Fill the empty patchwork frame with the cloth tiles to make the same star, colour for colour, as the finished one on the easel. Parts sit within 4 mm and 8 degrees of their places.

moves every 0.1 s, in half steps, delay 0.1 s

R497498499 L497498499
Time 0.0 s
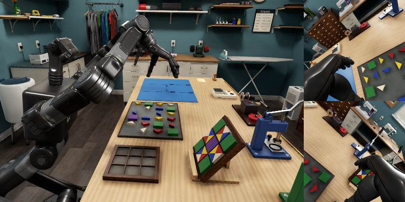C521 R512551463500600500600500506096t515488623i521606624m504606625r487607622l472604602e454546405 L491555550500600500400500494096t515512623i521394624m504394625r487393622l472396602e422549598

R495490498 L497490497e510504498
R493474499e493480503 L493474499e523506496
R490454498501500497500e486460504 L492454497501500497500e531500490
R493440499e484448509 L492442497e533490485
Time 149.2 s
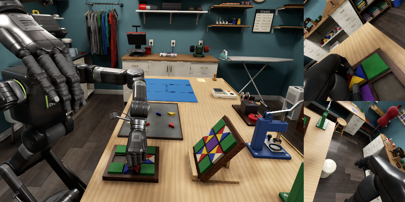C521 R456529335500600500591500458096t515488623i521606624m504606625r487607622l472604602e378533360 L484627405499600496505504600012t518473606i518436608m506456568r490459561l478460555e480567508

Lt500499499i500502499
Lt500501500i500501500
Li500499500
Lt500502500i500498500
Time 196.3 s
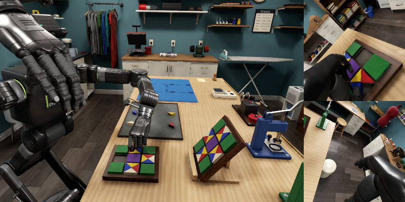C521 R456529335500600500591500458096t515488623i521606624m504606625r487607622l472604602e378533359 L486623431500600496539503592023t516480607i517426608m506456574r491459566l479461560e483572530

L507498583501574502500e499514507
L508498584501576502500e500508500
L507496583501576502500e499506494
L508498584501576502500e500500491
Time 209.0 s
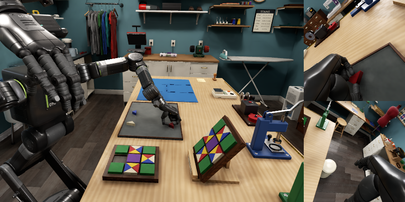C521 R456529335500600500591500458096t515488623i521606624m504606625r487607622l472604602e378533360 L530630494505600500400505494012t517473606i518436608m506457573r490459565l479461559e476556563

L499490503i500504499m500500497r500500497
L498476501m500500497r500499498l500499498
L493458494500504500500
L475446470500518500500e495470498
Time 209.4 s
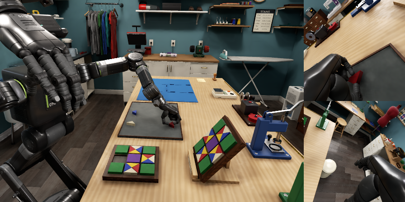C521 R456529335500600500591500458096t515488623i521606624m504606625r487607622l472604602e378533360 L530628495505600500400505494011t518472607i517436609m506457569r490459562l479461556e476555564

L454444442500536500500
L432458414500552500500
L423474403501560502500
L419488399500564500500e510488465
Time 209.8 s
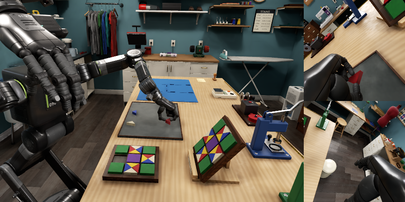C521 R456529335500600500591500458096t515488623i521606624m504606625r487607622l472604602e378533360 L523619485505600500401505514011t518472607i517436609m506457569r490459561l479460555e475550563

L418496397500564500500e512486459
L418498397500564500500e513488452
L418498397498564501500e515496445
L418498397498566501500e514496443
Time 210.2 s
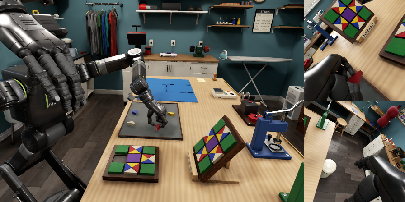C521 R456529335500600500591500458096t515488623i521606624m504606625r487607622l472604602e378533359 L508618465504600499415504553011t518472607i517436609m506457569r490459561l479460555e477548555

L418498397498564501500e512494431
L418498397500564500500
L418498397500564500500
L418496397498564501500
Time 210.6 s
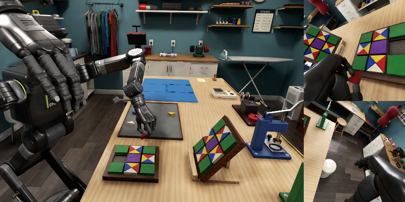C521 R456530335500600500591500458096t515488623i521606624m504606625r487607622l472604602e378533360 L492618445503600497445504583011t518472607i517436609m506457569r490459561l479460555e480547542

L420500400499564503500e503508409
L423500403498562501500e499512410
L428504410498558501500e498524413
L446514434498542501500
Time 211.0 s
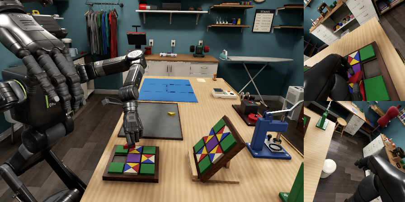C521 R456529335500600500591500458096t515488623i521606624m504606625r487607622l472604602e378533360 L477618425501600497484503599011t518472607i517436609m506457569r490459561l479460555e481548526

L467524460498526501500
L486520484499512498500
hold
hold
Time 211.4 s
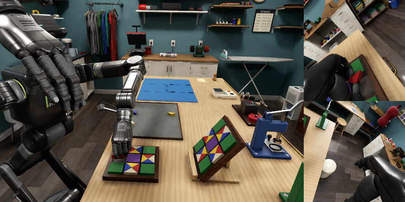C521 R456530335500600500591500458096t515488623i521606624m504606625r487607622l472604602e378533359 L469622415500600496505504600011t518472607i517436609m506457569r490459561l479460555e481553516

L498498505498500501500
hold
L499498503
hold
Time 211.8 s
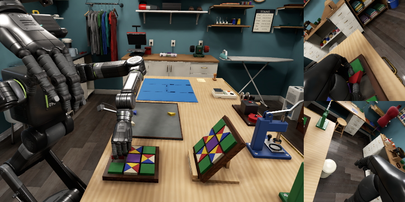C521 R456529335500600500591500458096t515488623i521606624m504606625r487607622l472604602e378533359 L469622415500600496505504600011t518472607i517436609m506457569r490459561l479460555e481554516

L501500502
L500508504502498499500
L500516504
L499520503
L499520503
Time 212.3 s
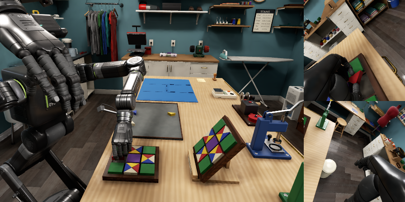C521 R456529335500600500591500458096t515488623i521606624m504606625r487607622l472604602e378533359 L469624415500600496504504600011t518472607i517436609m506457569r490459561l479460555e481554516

L499512503
L499506503
L499500498
L498498496t499499499i500502499
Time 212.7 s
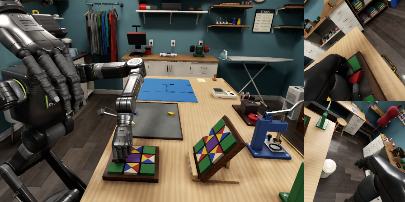C521 R456529335500600500591500458096t515488623i521606624m504606625r487607622l472604602e378533359 L469627415500600497504503600011t518472607i517436609m506457569r490459561l479460555e481556515

Lt501500500i500501500
Lt500501500i500499500
Lt500502500i500498500
Lt500503500i500497500
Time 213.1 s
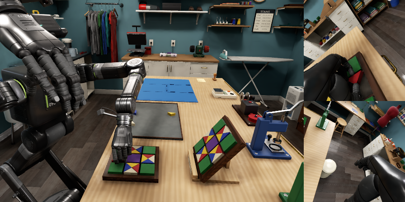C521 R456529335500600500591500458096t515488623i521606624m504606625r487607622l472604602e378533359 L469627414500600497504503600011t518473607i517436609m506457569r490459561l479460555e481556514

L499498503t500501500i500497500m500500503r500500502l500500502
Li500498499m500500504l500501503
Lm500500504r500500502
Lt500499499r500500502l500501502
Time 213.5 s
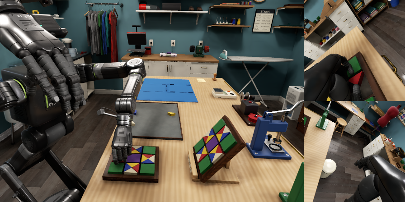C521 R456529335500600500591500458096t515488623i521606624m504606625r487607622l472604602e378533359 L469627414500600497504503600015t517475607i517433608m506457571r490459563l478460557e481556514

Lm500500502
Lr500500502
Lr500501501l501500501
Lr500501501
hold
hold
L500498504
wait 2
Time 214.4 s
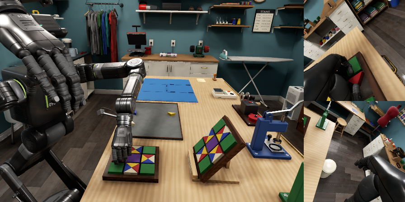C521 R456529335500600500591500458096t515488623i521606624m504606625r487607622l472604602e378533359 L469627414500600497504503600014t518474606i517432608m506457574r490460566l479461560e481556514

hold
L500482513501504502500t499503500i499497500
L502470528500508500500t499507501i499494500
L504470562500522500500
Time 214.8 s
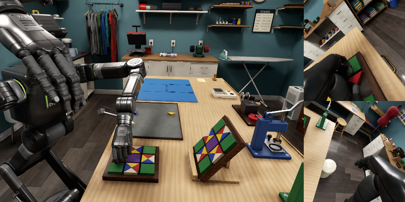C521 R456530335500600500591500458096t515488623i521606624m504606625r487607622l472604602e378533359 L470625416499600497506503600017t517476606i517430608m506457574r490460566l479461560e481556515

L503484598500534500500t500503500e513516591
L505494627501544502500e511534616
L507496637498548501500e503538622
L508498639498550501500e494542617
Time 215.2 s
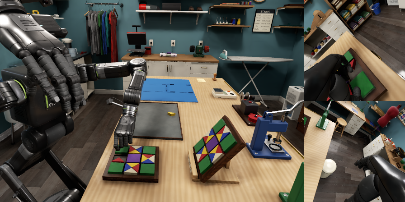C521 R456529335500600500591500458096t515488623i521606624m504606625r487607622l472604602e378533360 L470623434499600497528503596023t517480606i516426608m506457574r490460566l479461560e483558531

L506500638500550500500e485536612
L505500641501552502500e479530599
L505498641501552502500
L508498639501550502500
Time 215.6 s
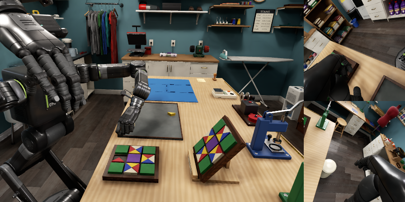C521 R456529335500600500591500458096t515488623i521606624m504606625r487607622l472604602e378533360 L472623460498600496557504582023t517480606i516426608m506457574r490460566l479461560e480565553

L506500640503550501500
L506500640503550501500e465506573
L506500638503552501500e463498569
L507498637500552500500e462496566
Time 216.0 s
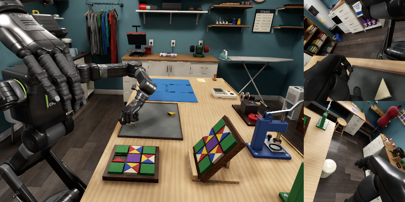C521 R456529335500600500591500458096t515488623i521606624m504606625r487607622l472604602e378533359 L473622486497600497580504560023t517480606i516426608m506457574r490460566l479461560e474568569

L506500640503552501500e463500559
L508498639503550501500e461500555
L507498637503550501500e459498554
L508498633502548499500e459498549
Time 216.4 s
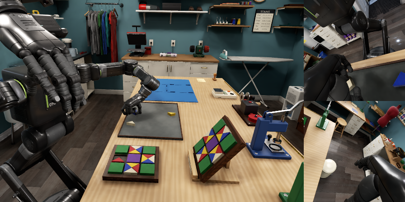C521 R456529335500600500591500458096t515488623i521606624m504606625r487607622l472604602e378533360 L474622511496600498595504530023t517480606i516426608m506457574r490460566l479461560e466567582

L504502625503544501500e462500542
L504508595503534501500
L503514565503524501500
L501514532
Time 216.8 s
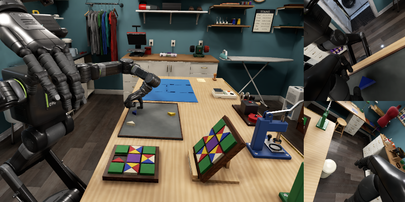C521 R456529335500600500591500458096t515488623i521606624m504606625r487607622l472604602e378532360 L475623533495600499600505505023t517480606i516426608m506457574r490460566l479461560e458567590

hold
hold
hold
hold
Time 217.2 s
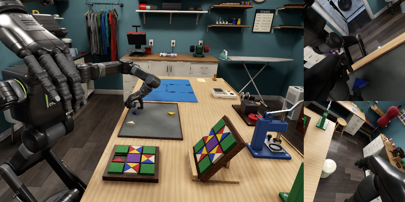C521 R456529335500600500591500458096t515488623i521606624m504606625r487607622l472604602e378533359 L475625535495600500600505501023t517480606i516426608m506457574r490460566l479461560e457568591

hold
hold
L499498498
hold
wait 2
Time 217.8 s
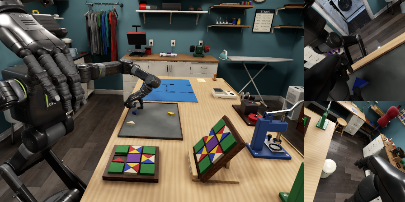C521 R456529335500600500591500458096t515488623i521606624m504606625r487607622l472604602e378533360 L476625535495600500600505501023t517480606i516426608m506457574r490460566l479461560e458568591

L497508499
L497518497
L497522497
L497520499t500499500
L498514501t500497499i501503499m500500499r500500499l500500499
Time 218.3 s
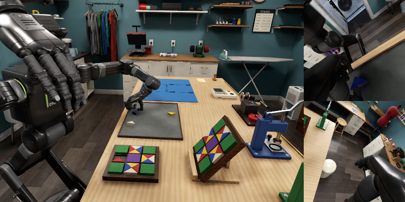C521 R456529335500600500591500458096t515488623i521606624m504606625r487607622l472604602e378533360 L475628534495600500600505502023t517480606i516426608m506457574r490460566l479461560e458568591

L498510501t500498500i500502500m500499500r499500500l500499500
Lt500495500i500505500l500499500
Li500505500r500500501l500500501
Li500505500
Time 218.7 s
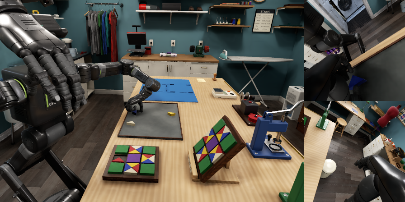C521 R456529335500600500591500458096t515488623i521606624m504606625r487607622l472604602e378533360 L475630535495600500600505502019t517477606i517429608m506456574r490460566l479460559e458569590

Lt500498500i500505500m500501500
Li501505500
Lt501498500i501505500
Li500501500
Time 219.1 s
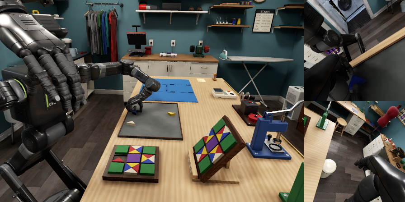C521 R456529335500600500591500458096t515488623i521606624m504606625r487607622l472604602e378533360 L475630534495600500600505502012t517473606i518436608m506457574r490460566l479461560e458569590

Lt500499499i500502499m500500499r500500499l500500499
Lm500500497r500500497l500500497
Lt500498499i501504499
L498496501m500500497r500500497l501500497
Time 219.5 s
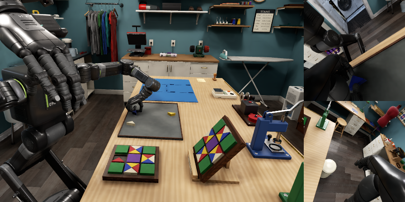C521 R456529335500600500591500458096t515488623i521606624m504606625r487607622l472604602e378533360 L475630534495600500600505501011t517473606i518436608m506457573r490460565l478461559e458569590

L498490501m500500497r500499498l501499498
L497472497r500499498
L498454486499496498500
L497444449499480498500
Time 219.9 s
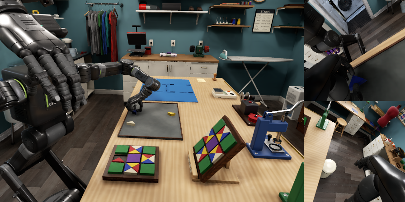C521 R456529335500600500591500458096t515488623i521606624m504606625r487607622l472604602e378533360 L475628534495600500600505501011t518473607i518436609m506457569r490459562l479460556e458569591

L494446410500464500500
L491460374500452500500e540488458
L490478362500448500500e546488446
L490492353500444500500e546492442
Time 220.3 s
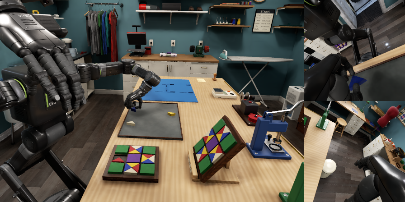C521 R456529335500600500591500458096t515488623i521606624m504606625r487607622l472604602e378533360 L475619520496600499598504520011t518473607i518436609m506457569r490459561l479460556e462567586

L490496353498442501500e544498438
L489500355497442499500e540498438
L489500355497442499500e538496434
L491500355497442499500e538494428
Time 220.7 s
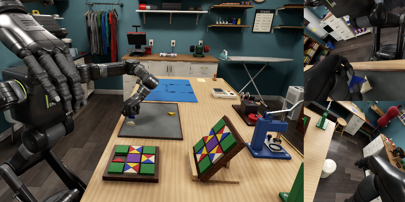C521 R456530335500600500591500458096t515488623i521606624m504606625r487607622l472604602e378533360 L473618492496600499584504554011t518473607i518436609m506457569r490459561l479460556e471566575

L490500353497442499500e537490422
L490500353497442499500e535484412
L490498353497442499500e531474400
L491498355497444499500
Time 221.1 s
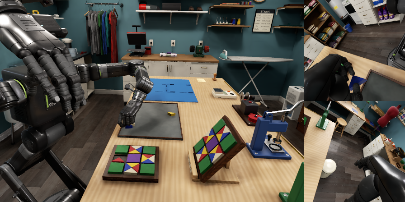C521 R456529335500600500591500458096t515488623i521606624m504606625r487607622l472604602e378533360 L472618465497600498558504581011t518473607i518436609m506457569r490459561l479460556e478564559

L491500355497444499500
L492500356497444499500e510454372
L492504367498448496500
L494514400498460496500
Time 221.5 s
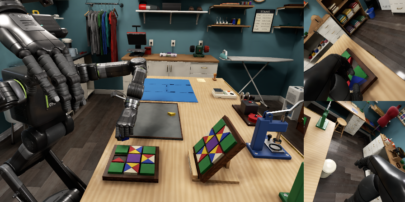C521 R456529335500600500591500458096t515488623i521606624m504606625r487607622l472604602e378533360 L470618437498600497526504597011t518473607i518436609m506457569r490459561l479460556e482557538

L494524434497472497500
L500522471497486499500
hold
hold
